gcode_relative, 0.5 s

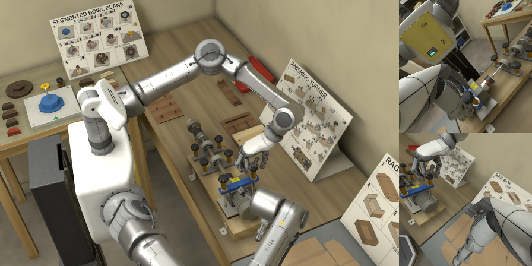R 477 -266 247, -22 12 -97, 89 43 -15, 104, tips 9 -10 133, 25 112 135, 6 113 135, -11 113 131. L 519 15 211, 0 -2 -100, 99 -12 0, 41, tips 14 -22 134, 26 -79 135, 7 -79 136, -11 -44 71. Base. Camera 127 -1173 1492, 14 73 -66, 96 -26 -9

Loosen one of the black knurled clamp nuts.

T1 G91 G1 X-0.3 Y0.0 Z0.1
T2 G91 G1 X-0.2 Y-0.1 Z-0.4 A0.2 B0.3 C-55.2 S41.0
